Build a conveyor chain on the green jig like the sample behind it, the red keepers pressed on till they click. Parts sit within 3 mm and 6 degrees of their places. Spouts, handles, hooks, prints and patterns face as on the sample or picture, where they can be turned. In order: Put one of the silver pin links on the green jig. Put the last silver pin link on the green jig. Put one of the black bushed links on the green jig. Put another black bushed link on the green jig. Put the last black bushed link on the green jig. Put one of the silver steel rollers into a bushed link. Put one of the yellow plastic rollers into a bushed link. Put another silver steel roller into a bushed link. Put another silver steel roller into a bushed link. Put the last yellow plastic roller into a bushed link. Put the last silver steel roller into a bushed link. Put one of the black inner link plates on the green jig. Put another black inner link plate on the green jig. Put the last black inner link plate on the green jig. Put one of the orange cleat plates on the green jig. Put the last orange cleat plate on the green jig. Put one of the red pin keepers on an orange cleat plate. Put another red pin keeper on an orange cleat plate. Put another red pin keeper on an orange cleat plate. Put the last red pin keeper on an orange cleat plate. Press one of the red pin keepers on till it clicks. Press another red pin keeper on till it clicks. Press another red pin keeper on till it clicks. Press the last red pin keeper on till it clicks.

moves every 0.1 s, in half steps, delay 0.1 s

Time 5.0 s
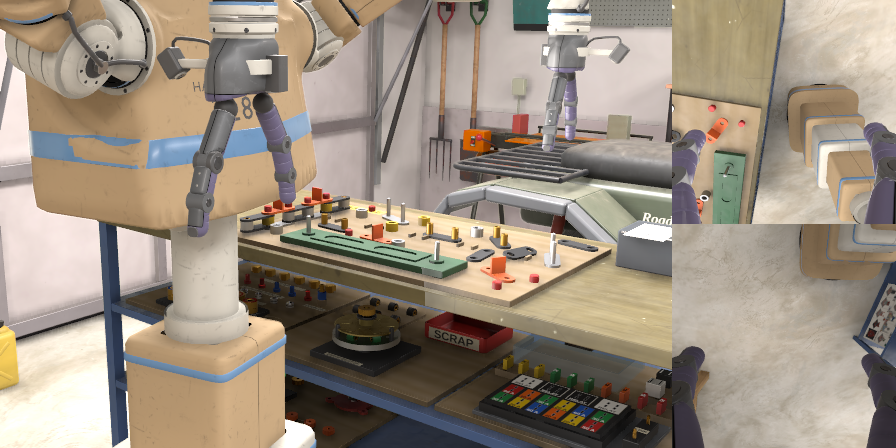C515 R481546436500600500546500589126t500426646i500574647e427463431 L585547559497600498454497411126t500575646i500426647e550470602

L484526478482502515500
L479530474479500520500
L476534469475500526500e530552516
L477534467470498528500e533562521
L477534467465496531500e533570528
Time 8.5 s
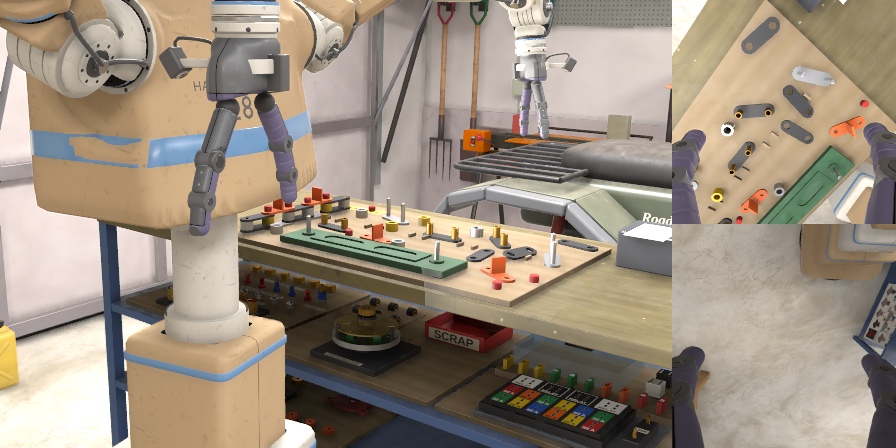C515 R481545436500600500546500589126t500426646i500574647e427463431 L604557659505600493496494400126t500575646i500426647e542475646

L529504438509524505500e540512448
L522508440507520504500e532510454
L516510444506518502500e526508460
L509512452505514504500
L505510464503510503500
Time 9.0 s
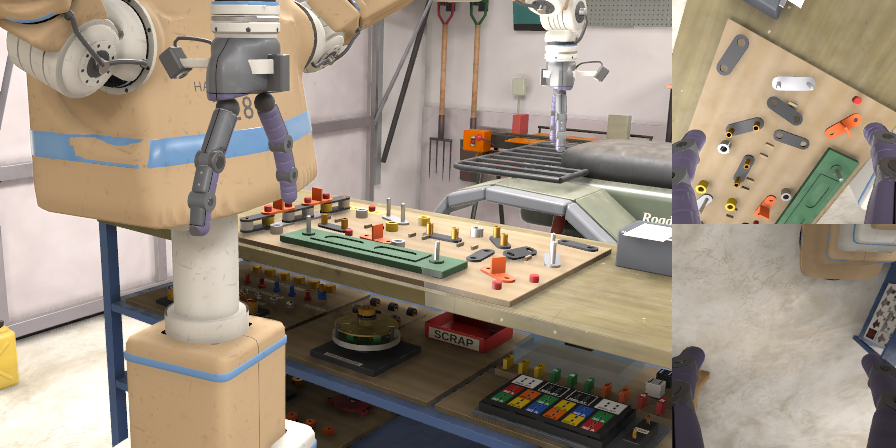C515 R481545436500600500546500589126t500426646i500574647e427463431 L609561646501600499481500402126t500575646i500426647e550477634

L502506473502508501500
L501502485
hold
hold
hold
hold
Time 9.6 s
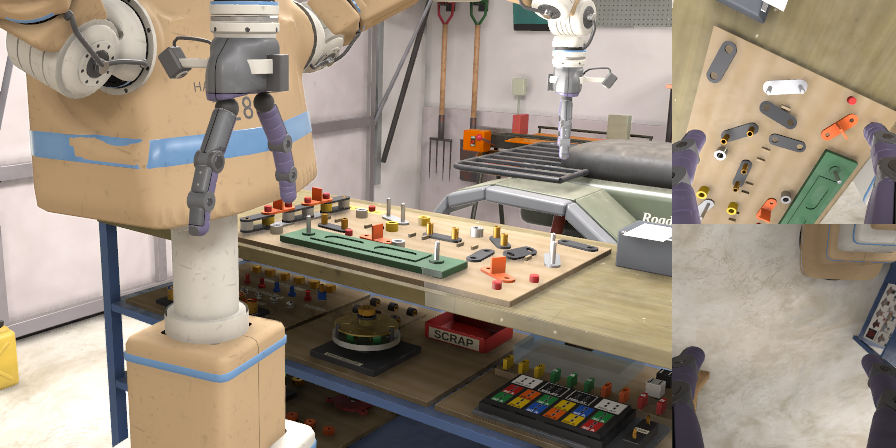C515 R481545436500600500546500589126t500426646i500574647e427463431 L610562642500600500477500403126t500575646i500426647e551478632

L496496501
L494494500
L494494498
hold
L496496499
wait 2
R496506499e504502506 L496504501e502508492
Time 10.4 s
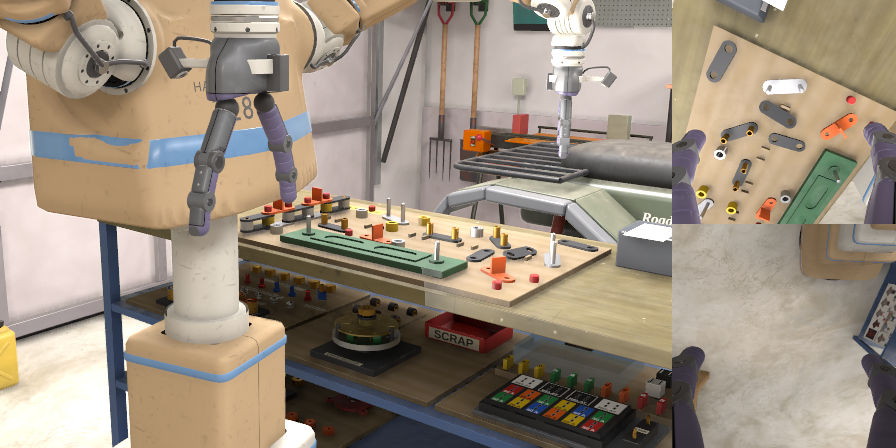C515 R481545436500600500546500589126t500426646i500574647e427463431 L610561642500600500477500403126t500575646i500426647e551477633

R496520499e503508511 L496518501e501516490
R497534501e504520514 L496534499e500528487
R497544501e505530510 L496544499e502536488
R498552499e506536506 L496550499e503542490
R496550499e506538506 L498548499e505544491
